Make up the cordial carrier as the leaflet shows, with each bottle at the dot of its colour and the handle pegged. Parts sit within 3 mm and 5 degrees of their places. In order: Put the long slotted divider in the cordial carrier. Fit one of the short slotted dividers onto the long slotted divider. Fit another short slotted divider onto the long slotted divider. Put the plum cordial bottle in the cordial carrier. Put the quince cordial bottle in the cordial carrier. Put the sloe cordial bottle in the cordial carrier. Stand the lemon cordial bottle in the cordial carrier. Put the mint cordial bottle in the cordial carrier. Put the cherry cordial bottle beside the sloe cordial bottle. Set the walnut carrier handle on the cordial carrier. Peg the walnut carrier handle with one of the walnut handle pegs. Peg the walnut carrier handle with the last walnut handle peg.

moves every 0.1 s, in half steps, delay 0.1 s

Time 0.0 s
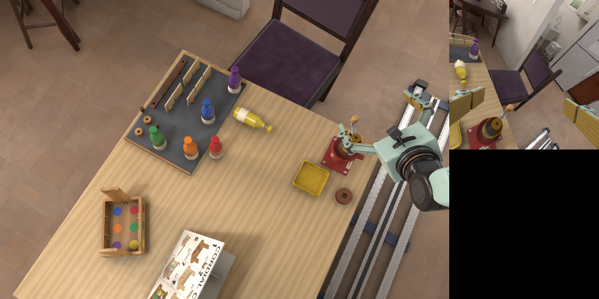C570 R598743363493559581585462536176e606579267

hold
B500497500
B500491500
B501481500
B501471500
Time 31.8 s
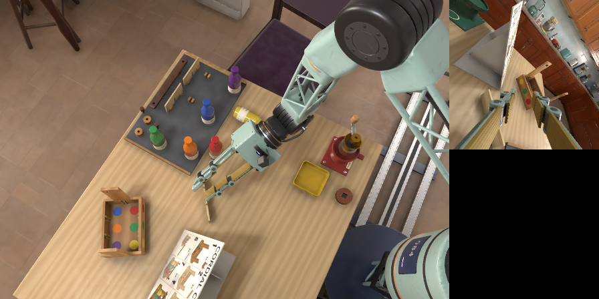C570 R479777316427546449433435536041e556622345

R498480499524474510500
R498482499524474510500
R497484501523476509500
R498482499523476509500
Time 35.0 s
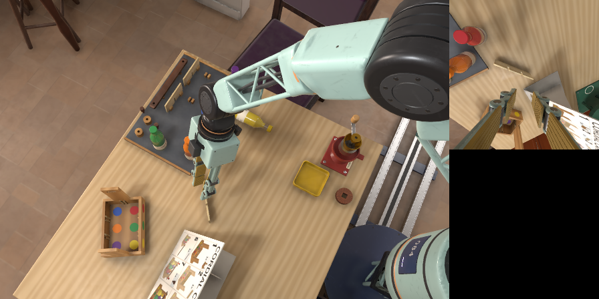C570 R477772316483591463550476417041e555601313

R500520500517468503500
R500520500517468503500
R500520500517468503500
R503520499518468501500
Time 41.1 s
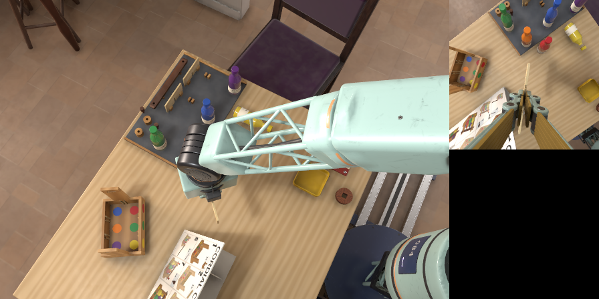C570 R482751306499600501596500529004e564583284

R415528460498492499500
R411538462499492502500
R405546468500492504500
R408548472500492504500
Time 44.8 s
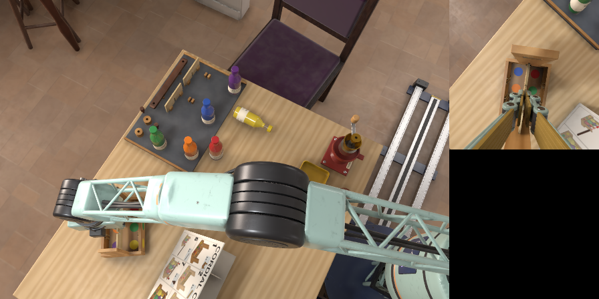C570 R411796293499600500600501507004e511649278

R500512500
R500510500
R500512500
R500512500
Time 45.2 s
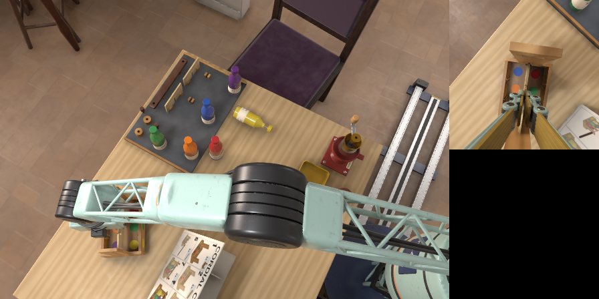C570 R411798293499600500600501507004e510650278

R500512500
R500512500
R500510500
R500510500
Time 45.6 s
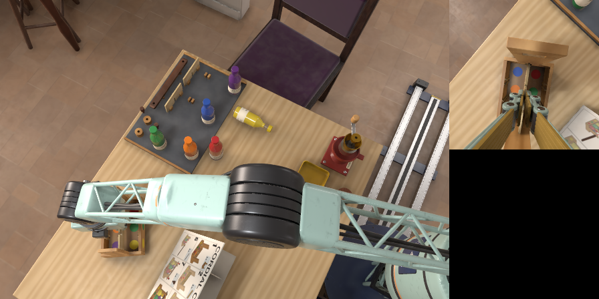C570 R411801293499600500600501508004e509652278

R500510500
R500512500
R500510500
R500510500
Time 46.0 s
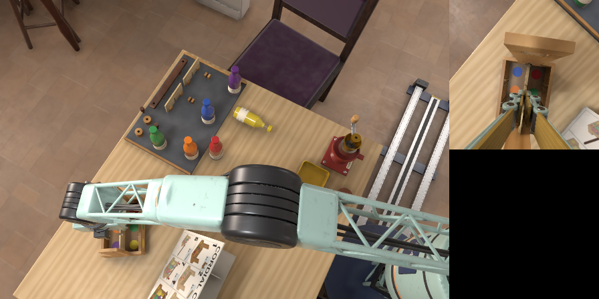C570 R411803293499600500600501508004e509653278

R500512500
R500512500
R500512500
R500510500
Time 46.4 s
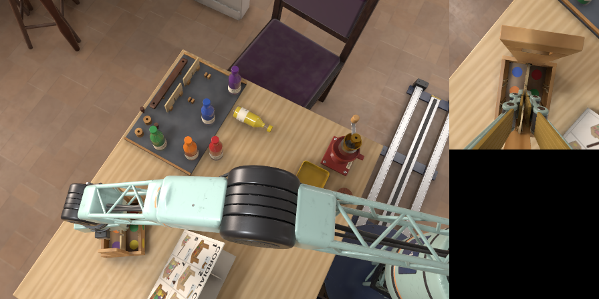C570 R411806293499600500600501508004e508655278

hold
R500500500
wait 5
R500500500500500500511
hold
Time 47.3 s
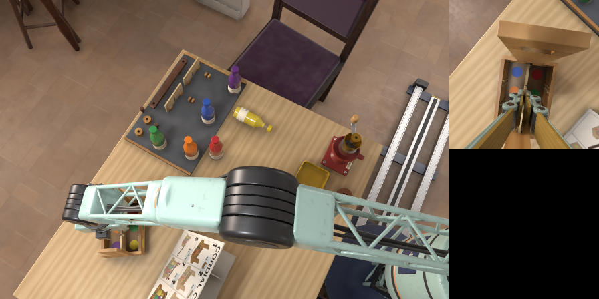C570 R411807293499600500600501508004e508656278

hold
hold
hold
hold
R500484500
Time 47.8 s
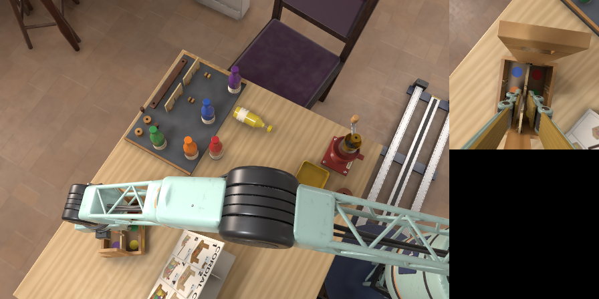C570 R411807293499600500600501508017e508656278

R501470498
R504462498
R512466495501502498500
R535464495504504498500
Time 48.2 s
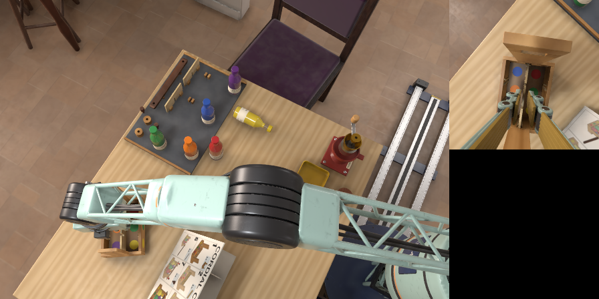C570 R411801292499600500600501508017e510652278

R557458498506504497500
R570450515508506498500
R574446532509508496500
R575446551510508494500
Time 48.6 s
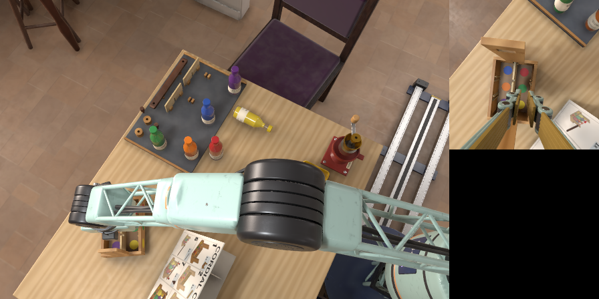C570 R422793293499600504600501504017e516637276

R567450564511508493500
R561456575512510491500
R555460581514510492500
R552464586514512492500
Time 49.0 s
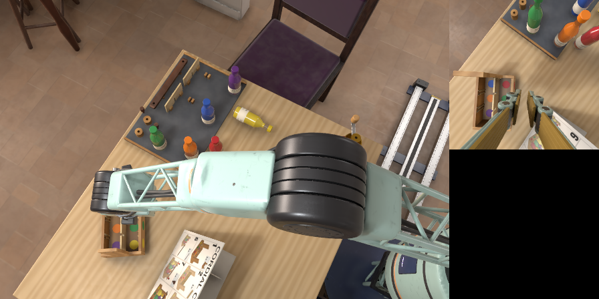C570 R436782306501599512600499498017e525623280

R550466589517512491500
R545470593517512491500
R541472596518512492500
R538476598518512492500
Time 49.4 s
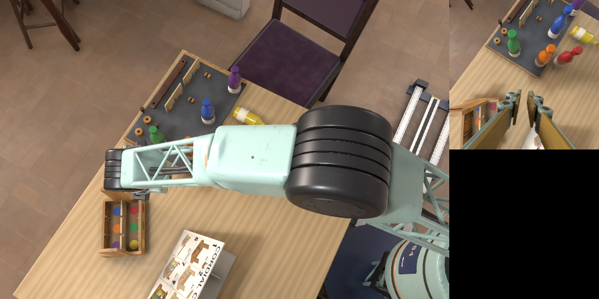C570 R447775324505598521599497489017e531617286

R535480599517512494500
R531484601519512495500
R533486602520512493524
R528490602520512493500
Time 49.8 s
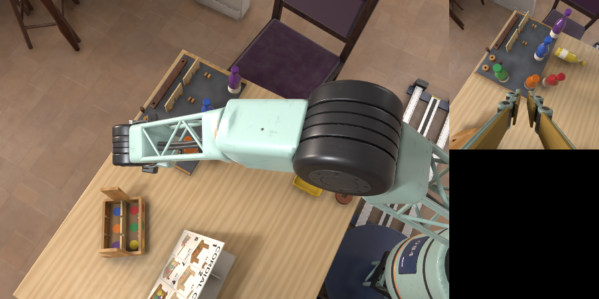C570 R455770345511595530598495480017e533615294

R525492605519512495500
R519496606519512495500
R519502606519512495500
R514510608519512495500
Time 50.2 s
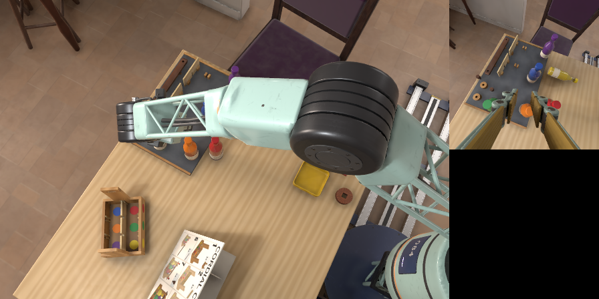C570 R460768367517590539595495471041e533619302

R512512607519510495500
R508518606519510495500
R504524604520510498500
R500532604520508498500
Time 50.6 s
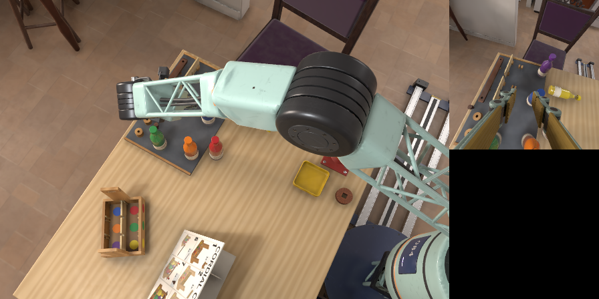C570 R463770390524585547592495462041e530629312

R494540601518508497500
R489548595518508497500
R483556589517506498500
R477562579514504499500
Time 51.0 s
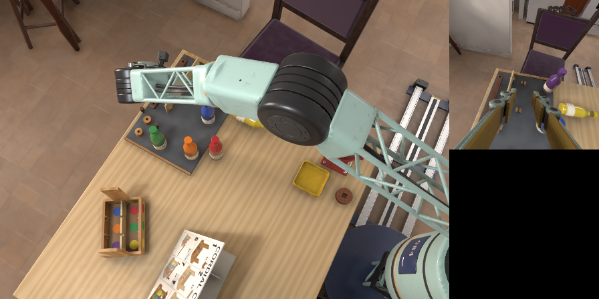C570 R462778411530580552589496454041e525647322

R477564568514504499500
R479552548
R483536529511500502500
R492518514
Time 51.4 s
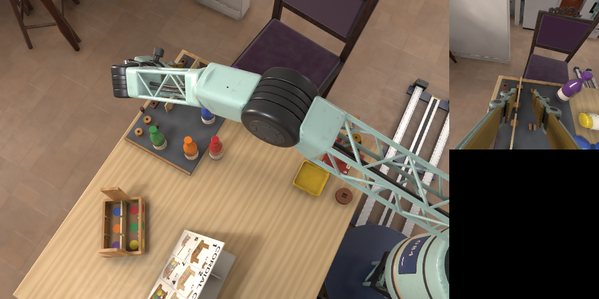C570 R457790424534576555587497450041e520669329

R495510504
hold
hold
hold
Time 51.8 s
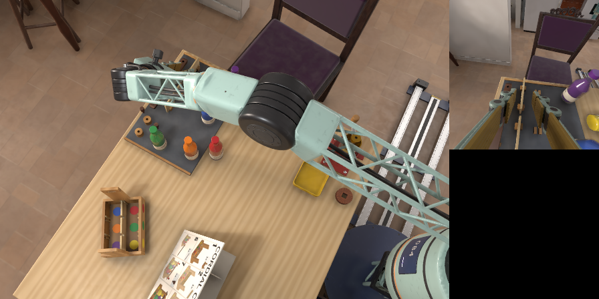C570 R456793426534574558587500450041e519673329

hold
R501512503500498500480
R502526508
R505538512
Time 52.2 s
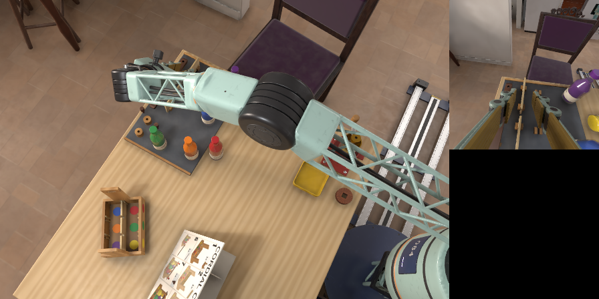C570 R456793426533574558587500451041e519672329

R506540513
R506534510
R504526509
R503518506
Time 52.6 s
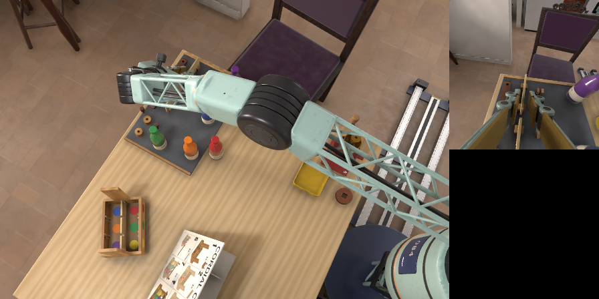C570 R457801429533574558587500451021e519679332

R503514506
hold
R500502500
hold
